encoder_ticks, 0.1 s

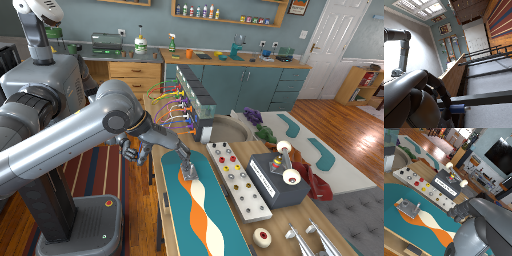R joints -22 85 49 106 -91 82 -172, 445 -420 1174, 0 0 -100, 100 0 0, 96, tips 17 -13 122, 29 106 123, 6 107 125, -18 107 121. L joints 2 49 -72 95 22 45 -65, 369 46 746, 84 -50 -20, 39 82 -41, 0, tips 16 -36 107, 24 -52 108, 6 -44 71, -13 -40 63. Torso joints 664. Base. Camera 394 -825 1570, 24 79 -56, 97 -21 12
1801,3015,2608,3259,1018,2979,87,96,17,-13,122,29,106,123,6,107,125,-18,107,121,2068,2604,1228,3131,2296,2561,1314,0,16,-36,107,24,-52,108,6,-44,71,-13,-40,63,664,0,0,2048

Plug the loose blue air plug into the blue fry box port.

1801,3015,2608,3259,1018,2979,87,96,17,-13,122,29,106,124,6,107,125,-18,107,121,2068,2603,1228,3131,2296,2561,1314,0,19,-47,102,23,-42,102,6,-44,69,-13,-40,61,664,0,0,2048
